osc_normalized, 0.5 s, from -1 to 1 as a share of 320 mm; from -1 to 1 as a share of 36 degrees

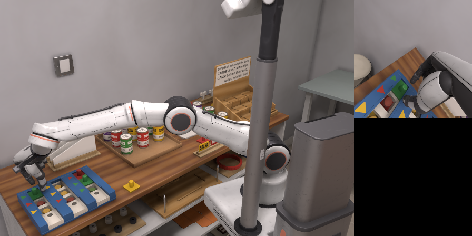R 407 759 73, 13 -11 -99, 85 53 5, 24, tips 22 34 177, 22 95 178, 9 63 94, -14 58 85, -30 56 76. Base. Camera -713 709 820, 82 -38 -44, -42 -91 0

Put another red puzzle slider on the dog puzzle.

[0.204, -0.340, 0.122, -0.026, 0.031, -0.082, 0.59, -0.003, 0.004, 0.000, 0.000, 0.000, 0.000, 0.000, 0.000, 0.019, 0.001, -0.001, 0.011, 0.001, 0.001, 0.008, 0.000, 0.000, 0.000]
